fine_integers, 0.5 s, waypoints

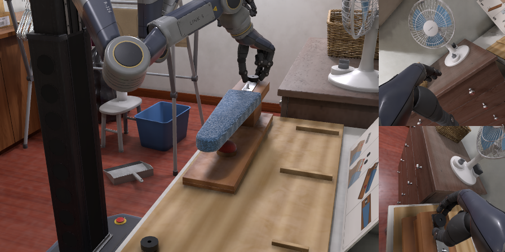R 460 38 145, 0 -2 -100, 60 80 -1, 32, tips 14 23 124, 24 70 125, 7 71 126, -10 41 60, -21 40 54. L 323 357 242, 34 0 -94, -94 0 -34, 96, tips 15 12 123, 21 -106 124, 4 -106 125, -13 -107 122, -28 -104 102. Base. Camera 704 -1077 477, -33 86 -39, 93 35 -1
46003,3754,14459,9928,29757,-253,3233,1447,2297,12407,2444,6991,12500,697,7068,12552,-968,4101,6033,-2145,3973,5419,32321,35715,24244,-20282,20348,-3524,9600,1504,1199,12308,2110,-10567,12423,401,-10620,12530,-1255,-10690,12154,-2815,-10436,10222,0,0,0

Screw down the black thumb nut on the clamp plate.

46098,3688,14457,-6778,30693,-139,3210,1425,2305,12408,2346,7019,12502,681,7014,12553,-966,4078,6449,-2086,3955,5809,32305,35722,24266,-20276,20333,-3518,9600,1501,1198,12309,2112,-10567,12423,401,-10620,12530,-1257,-10690,12154,-2816,-10436,10223,5,0,1
